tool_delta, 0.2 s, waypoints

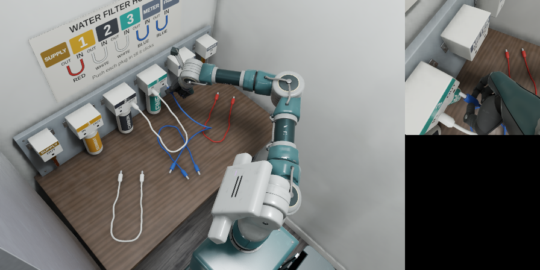R -45 959 835, -65 76 -8, 51 50 70, 3, tips 19 34 106, 19 58 108, 6 46 62, -10 43 55, -22 42 50. Base. Camera 1916, 8 83 55, 100 -9 0

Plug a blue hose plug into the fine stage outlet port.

R503501503502500495497t500507496i501491495m500500500r500500500l500500500 B500500500
